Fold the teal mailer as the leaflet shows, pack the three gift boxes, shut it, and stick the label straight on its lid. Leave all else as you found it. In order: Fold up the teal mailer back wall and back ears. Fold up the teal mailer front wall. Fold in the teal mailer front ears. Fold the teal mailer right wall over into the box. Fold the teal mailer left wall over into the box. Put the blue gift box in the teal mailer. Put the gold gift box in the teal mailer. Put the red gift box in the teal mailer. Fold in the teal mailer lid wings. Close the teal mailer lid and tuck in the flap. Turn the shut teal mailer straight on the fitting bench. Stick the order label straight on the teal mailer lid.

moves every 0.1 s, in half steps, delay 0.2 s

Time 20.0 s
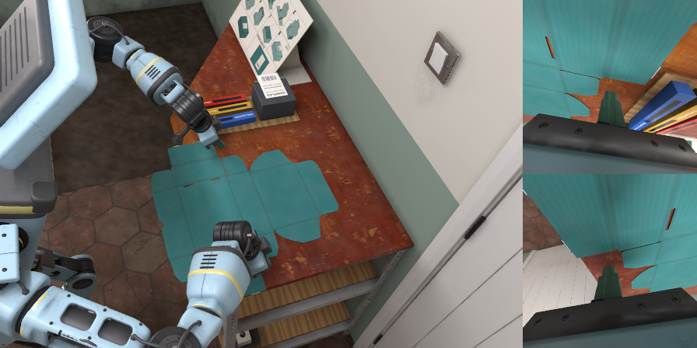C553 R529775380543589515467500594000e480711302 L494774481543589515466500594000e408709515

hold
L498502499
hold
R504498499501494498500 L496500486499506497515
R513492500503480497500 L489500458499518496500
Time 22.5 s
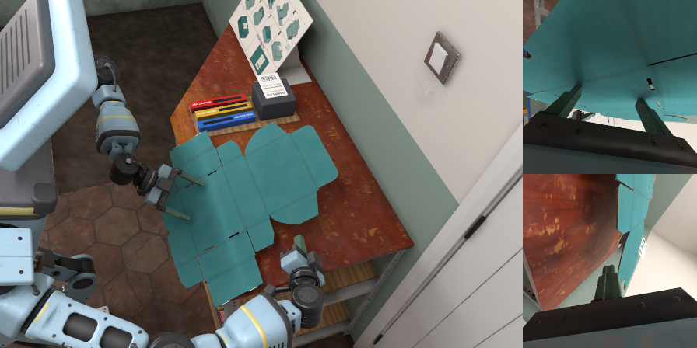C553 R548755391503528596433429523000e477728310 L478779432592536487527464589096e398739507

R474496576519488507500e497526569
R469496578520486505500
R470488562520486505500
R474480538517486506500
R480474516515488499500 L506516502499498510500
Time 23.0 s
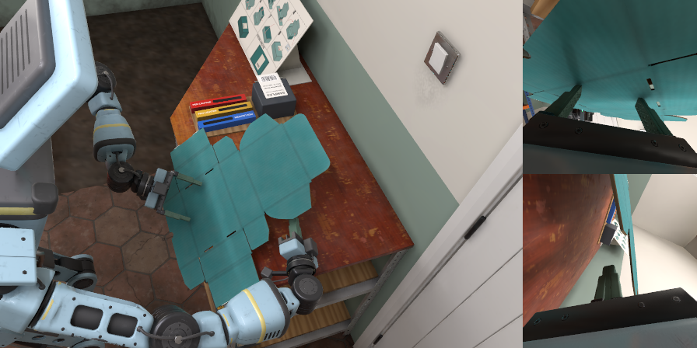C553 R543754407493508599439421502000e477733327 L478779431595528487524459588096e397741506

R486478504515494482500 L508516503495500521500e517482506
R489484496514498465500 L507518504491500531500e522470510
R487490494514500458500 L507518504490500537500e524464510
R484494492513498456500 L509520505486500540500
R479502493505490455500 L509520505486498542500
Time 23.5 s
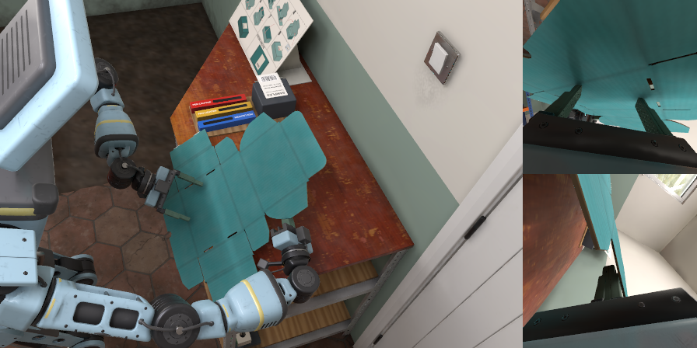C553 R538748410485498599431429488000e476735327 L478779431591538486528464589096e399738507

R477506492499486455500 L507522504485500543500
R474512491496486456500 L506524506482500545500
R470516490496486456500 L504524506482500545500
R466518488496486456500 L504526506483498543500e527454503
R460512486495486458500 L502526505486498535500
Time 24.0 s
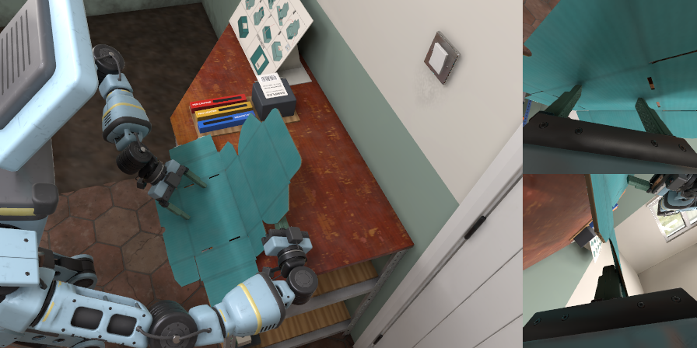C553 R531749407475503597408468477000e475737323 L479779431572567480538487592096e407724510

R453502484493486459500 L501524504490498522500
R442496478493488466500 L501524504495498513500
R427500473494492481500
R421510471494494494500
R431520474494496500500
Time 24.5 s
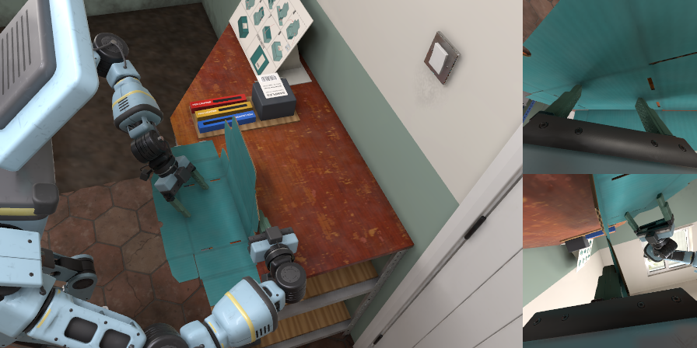C553 R519751404468518593406499467000e472739312 L479779431559577475539500592096e410718510

R465516486496496501500
R520504505
R563496520496496499500
R582500526494496498500
R586506527492498497500
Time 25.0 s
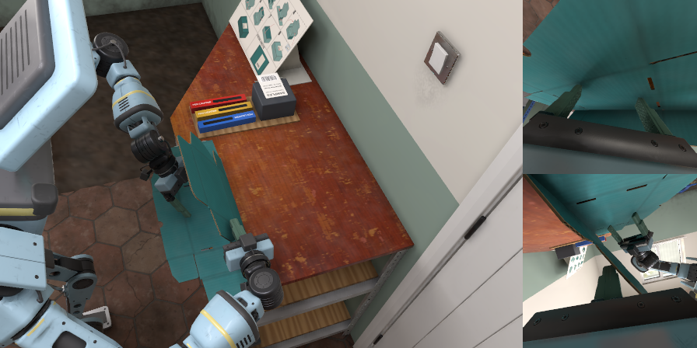C553 R509753400465523591407500464000e469741306 L479779431559577475539500592096e410718510

R578516520490500499500
R568524513489504496500
R564532510487506495500
R559540501479512493500
R557548488469522491500
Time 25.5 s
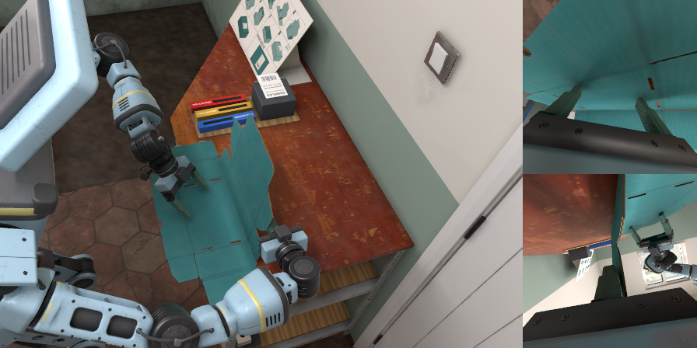C553 R528755404465530589407500463000e477732324 L479779431559577475539500592096e410718510

R550560473463528490500e503494467
R533566465460526488500e497504448
R514566467459520490500e494508449
R497562472462512493500e497506461
R495546479474506495500
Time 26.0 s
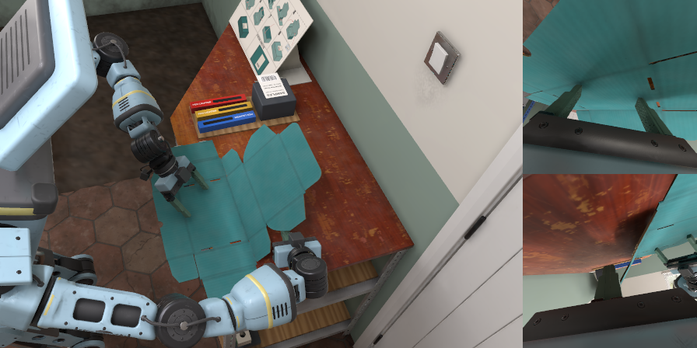C553 R541770398486560579401500483000e479728322 L479779431559577475539500592096e410718510

R497522490488502498500
R501506498
hold
hold
hold
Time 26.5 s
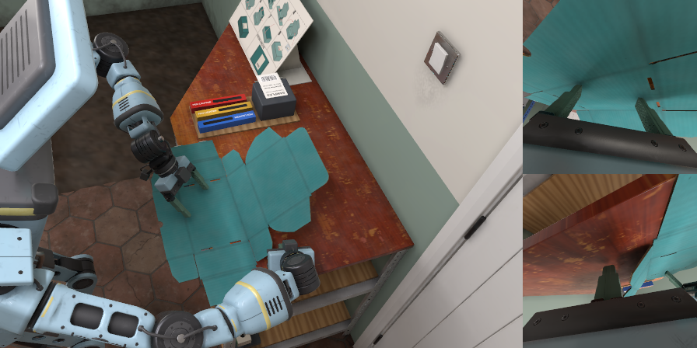C553 R540778394491572569401500487000e479728319 L479779431559577475539500592096e410718510

hold
R503502503
R505504504
hold
R502502501
hold
R498504499
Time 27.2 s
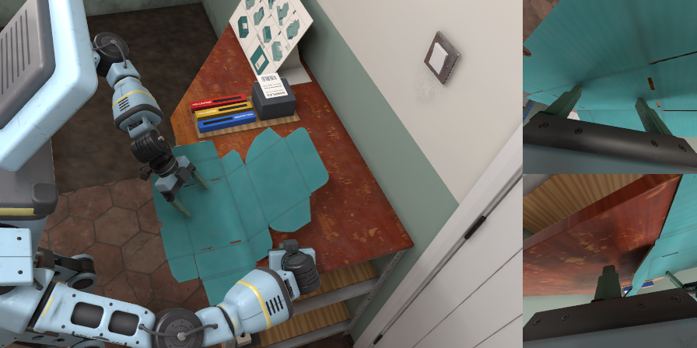C553 R540778395491572569401500487000e479728320 L479779431559577475539500592096e410718510

R473514493500494500500
R448520484500488500500
R443506480500500500500
R441490482497514501500
R442486491497528503500
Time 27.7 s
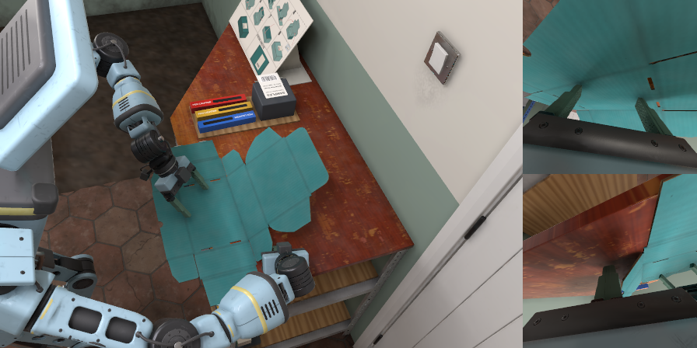C553 R535779393489572569401501483000e477730314 L479779431559577475539500592096e410718510

R450486498497540503500e476488422
R461480510497546501500
R468472514494546500500
R471478524490546503500
R476482532490546505500
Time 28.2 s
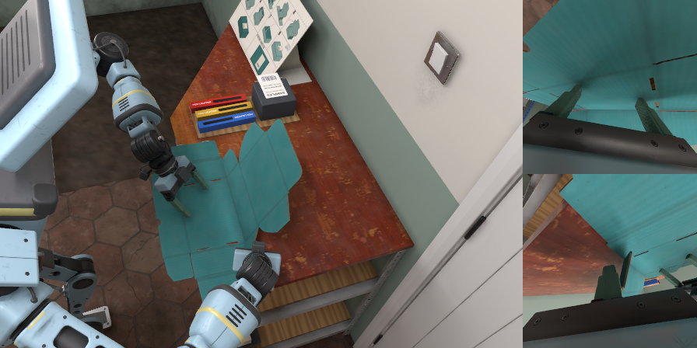C553 R520774391511574567401500516000e471728292 L479779432559577475539500592096e410718510

R483488543487544506500
R489494551485544507510 L501524503
R497504558483542511507
R506518561482538515528
R508528556485530514500
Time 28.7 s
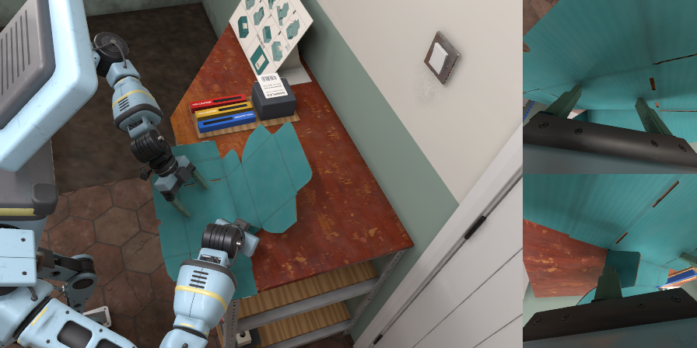C553 R514770402531582548416500554004e475729305 L479779432559577475539500592096e410718510

R506530544489522509540
R502528530494514504529
R498522523
R500514513499502502500
hold
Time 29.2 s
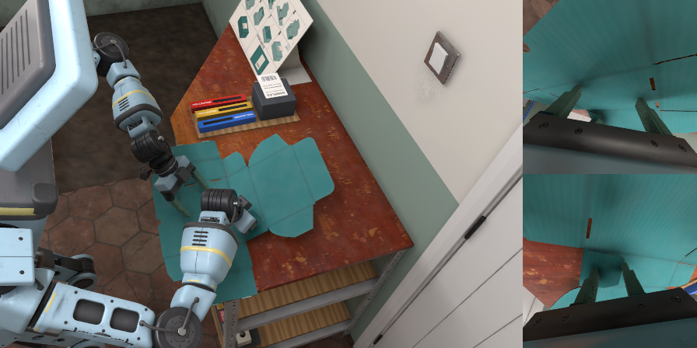C553 R515775413534588533429500571046e477731321 L479779432559577475539500592096e410718510

R501496498497510503500e505490504
R499486489494520506496
R506482483492528512500
R512482479490534516496
R519484469488536515500
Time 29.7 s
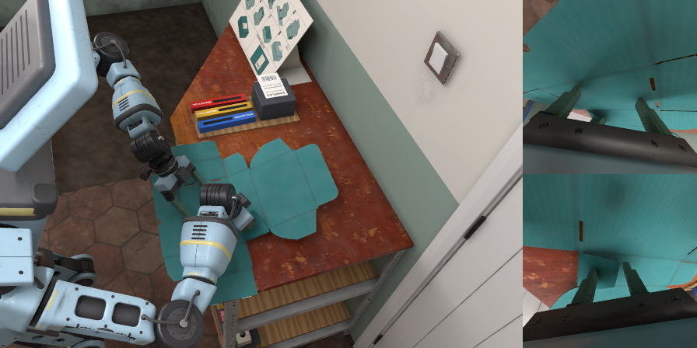C553 R515775414534590528435501576043e478730324 L479779432559577475539500592096e410718510

R524486462485534512496
R526490460487530508500
R525492464487524506496
R517496476492514504500
R507498492497506501496
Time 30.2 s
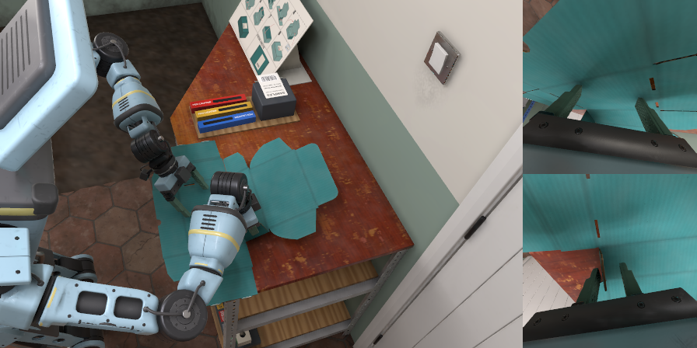C553 R519770405529595508462504593035e480727328 L479779432559577475539500592096e410718510

hold
R501504503500500500496
hold
R502502501500500500496
hold
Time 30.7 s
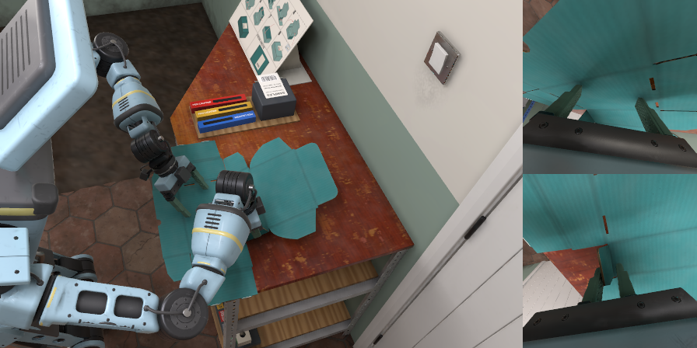C553 R521770402528596503469506595023e480726328 L479779432559577475539500592096e410718510

R504502501500500500496
hold
R502502501500500500496
hold
R502504501499500502497
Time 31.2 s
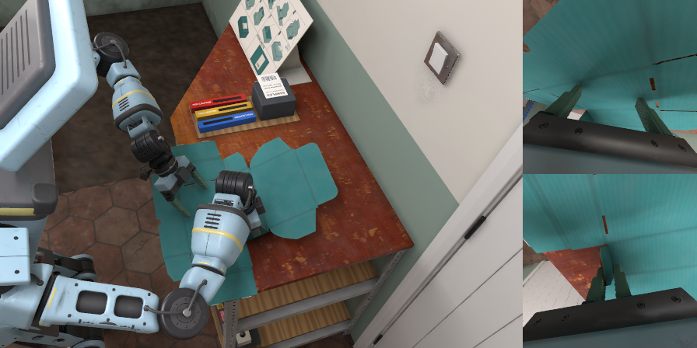C553 R521770402528596503469506595015e480726328 L479779432559577475539500592096e410718510

hold
R502502501500500500497
hold
hold
hold
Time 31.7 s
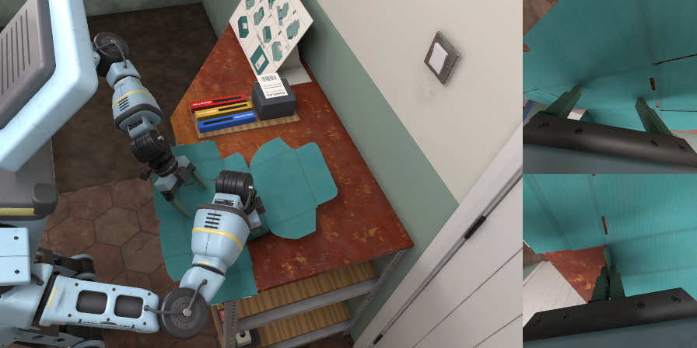C553 R520770402528596503469506595003e480726328 L479779432559577475539500592096e410718510

hold
R493500495497498501506
R479500488
R461502484
R453510484e496506475
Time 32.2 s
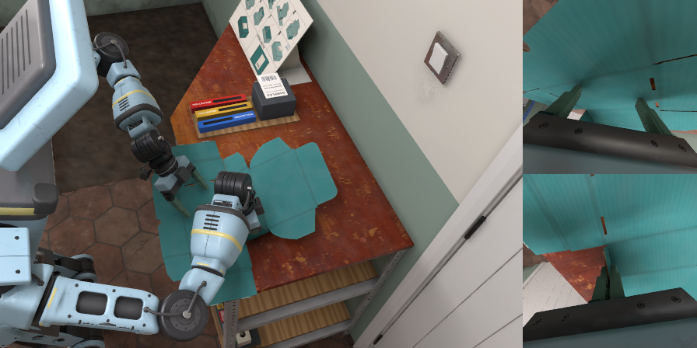C553 R520770401529596504470505595003e480726328 L479779432559577475539500592096e410718510

R451522487497496503506
R452538486
R460550486
R472560488
R487562494
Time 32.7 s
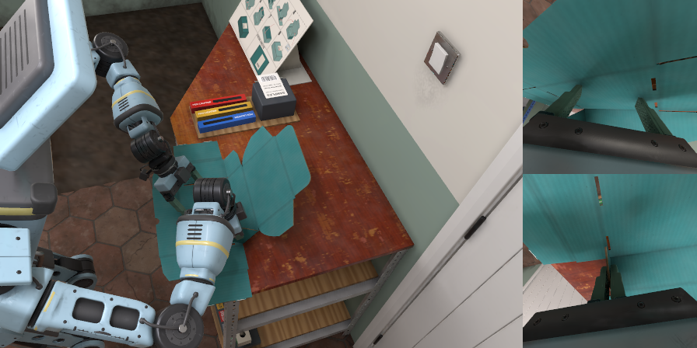C553 R508772398531595505470505595005e478730321 L479779431559577475539500592096e410718510

R499562496
R505558498494498504500
R507554498
R507544498
hold
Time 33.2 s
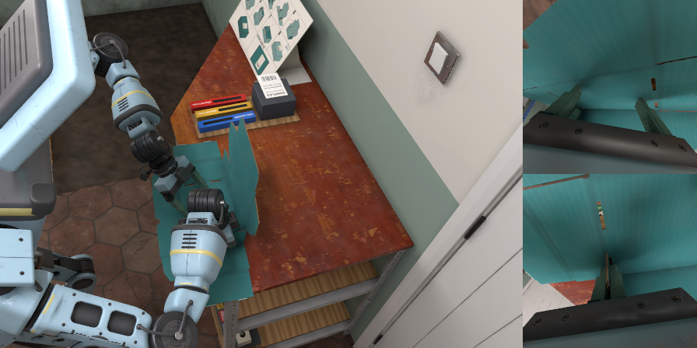C553 R505780397529596506469504595004e476734319 L479779431559577475539500592096e410718510

hold
R507524498493500502490 L496494511499510504497
L492468523499520502479
L501458553498524499500
L504474586498524499476
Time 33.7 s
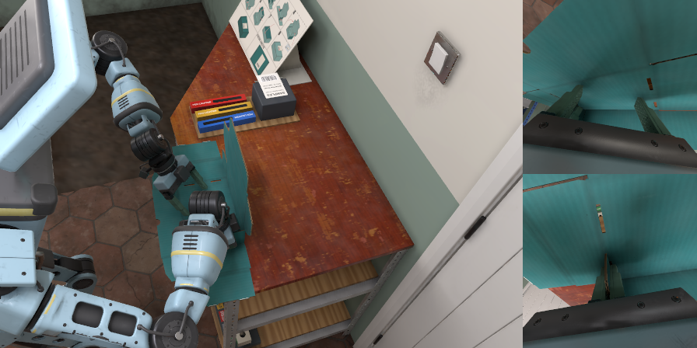C553 R506782397528596506469503595003e476735319 L478776433557577472545500589079e408715513

L508486600498524499500e450430540
L510490601499522502474e460432529
L511492591499518502500e471450517
L512496580500518500500
L513498572500518500479e473500512
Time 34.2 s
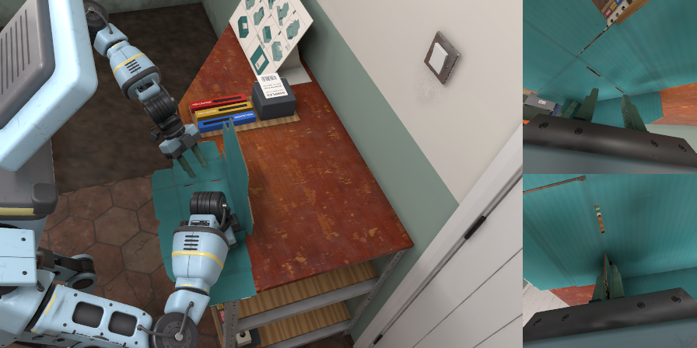C553 R506782397528596506469503595002e475735319 L479771456551577461561500579035e398700522

L517500561498522499500e476532509
L524504553496526499500e487550502
L529504546495528496486e500552494
L537504545495530496500e522546484
L549508542495534496500
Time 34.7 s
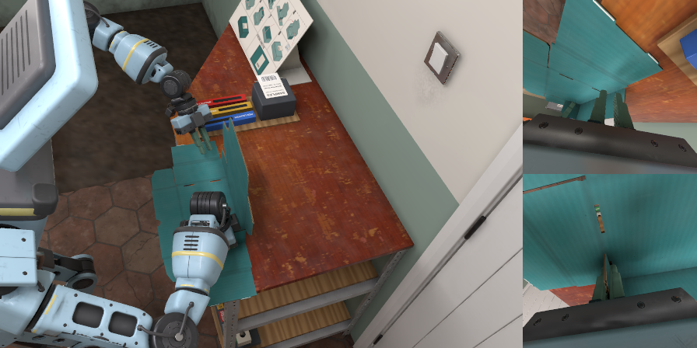C553 R506782397528596507470502595002e475735319 L485770474542575448577500563000e392705524

L560508534495534496500
L570508511497530497500
L573508491500524500500
L550510458502514501500
L517512427e523500483
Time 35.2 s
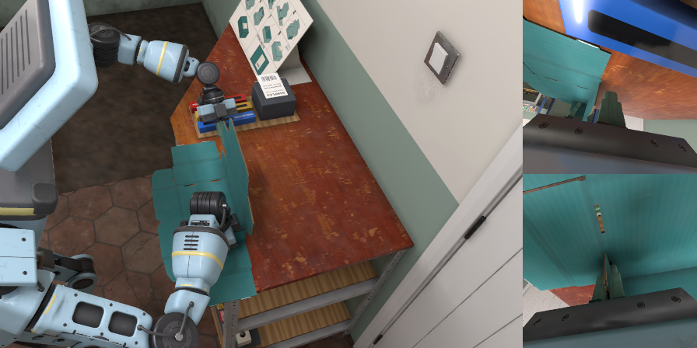C553 R506782397528596506470503595002e475735319 L500771479527571435592500539000e411714511

L479516438502490501500e473492522
L453512471503474499500
L446510486502462501500
L455504482502456501500
L470502477501460503500e472452526
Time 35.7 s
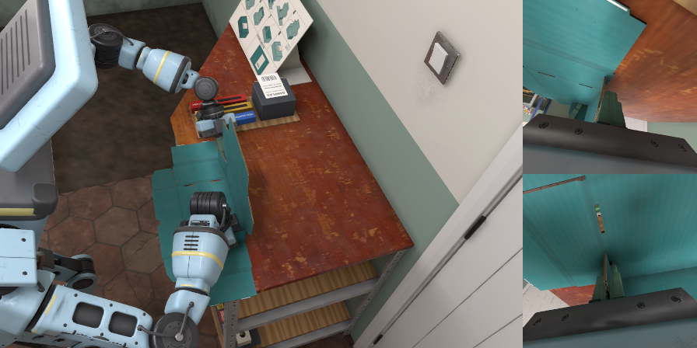C553 R506782397528596507469502595002e475735319 L495774467536573441586500552000e404712517

L481500476501468503500e496446511
L488500479502472505500
L488500479504474506500
L491502476504474508500
L496502475504474508500e510500495
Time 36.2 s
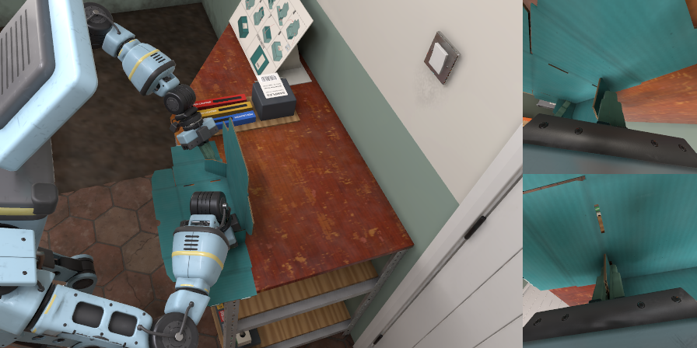C553 R506782397528596507469502595002e475734319 L489774461550575457566499575000e402699520

L498502476504474508500e506524496
L505502468507468511500e522526484
L516500453507462515500
L532500445508458520500
L545502450509458522500
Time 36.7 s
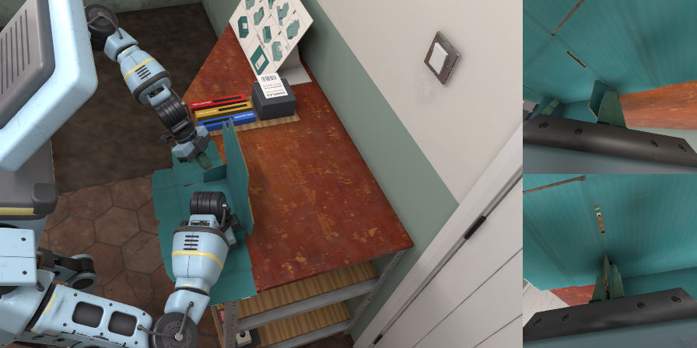C553 R506782397528596507469502595002e475734319 L489774452552582476542500591000e408702515

L548502464505470516500
L547500480502486507500
L532502494
hold
L494490506499504497500e489486513
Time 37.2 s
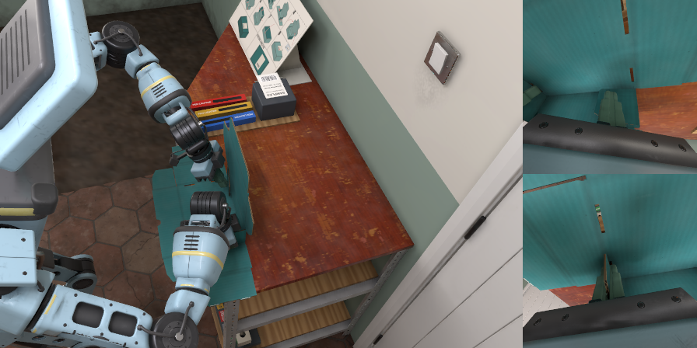C553 R506782397528596506470503595002e475734319 L498774443546588490520500598000e423703503

L475472517498512495500
L472446514497510490500
L483426494498502489500
L500414475498494487500
L514410465496490486500e512462489
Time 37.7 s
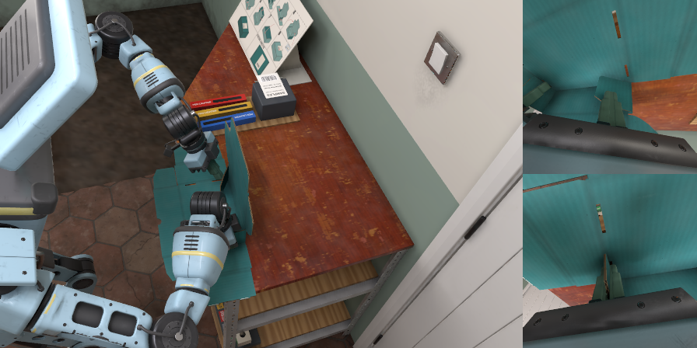C553 R506782397528596506470503595002e475734319 L493763444551585487525500597000e417698509

L520412460496486486500e522460480
L521412458496486486500e523462476
L528418463496486486500e524466472
L538426471498488487500
L552450484499492491500
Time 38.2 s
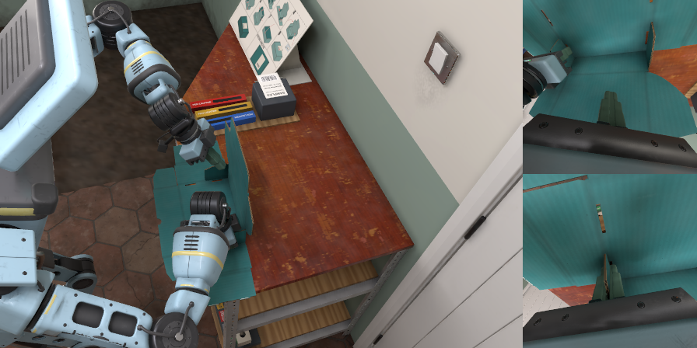C553 R506782397528596506470503595002e475734319 L498738434564577491514500599000e422687504

L566474499
L570496511
L569508515
L561514515e519504477
L551516511e515504480
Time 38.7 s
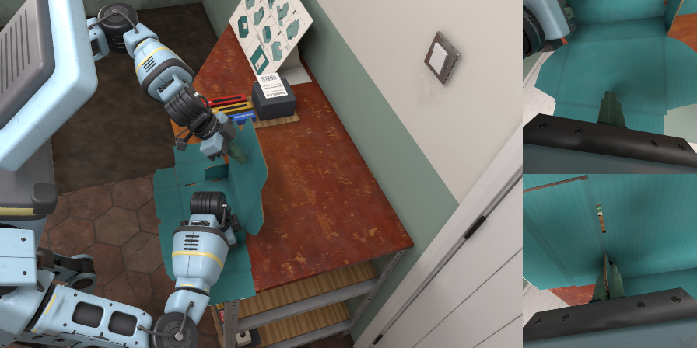C553 R506782397528596506470502595002e475734319 L513731433566574493510500599000e428687497

L513516505501502498500
L466518495499504496500
L428522488498506493500
L408526483498506493500
L403532479498508493500e468520538
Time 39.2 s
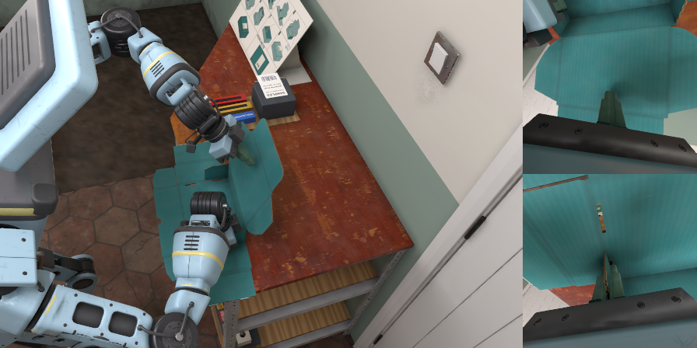C553 R506782397528596506470502595002e475735319 L511735433569572491513500599000e427689499

L407536476497508490500e472526531
L409542475498508489500e476538526
L414550474496508488500e478552520
L417552471494510485500e478562514
L420556468497510484500e482568509
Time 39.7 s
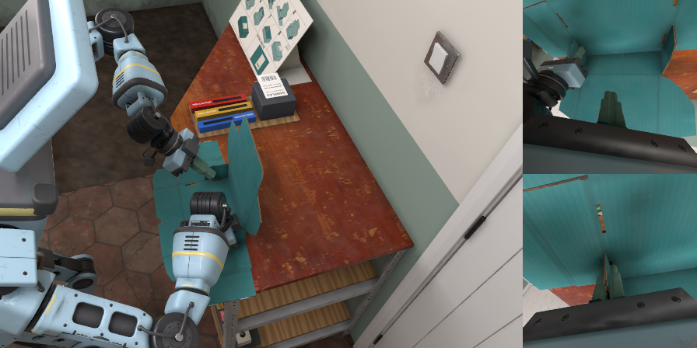C553 R506782397528596507470502595002e475735319 L485746427575565484520501598000e419698507

L420558468497510484500e480576502
L422554469495508484500e477580499
L419554470495508484500e474584495
L420554468495510484500e471582492
L426562470494510485500e466582488
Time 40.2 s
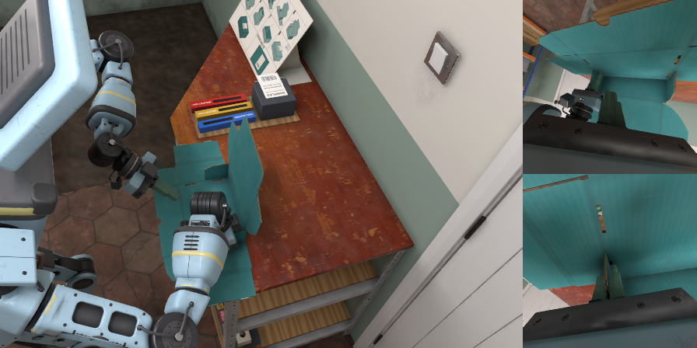C553 R506782397528596507470502595002e475734319 L463761418582552476529500596000e413719507

L436570472496508488500e466578482
L453574477498504493500e471566479
L472570484e480550478
L488550492
L497522497
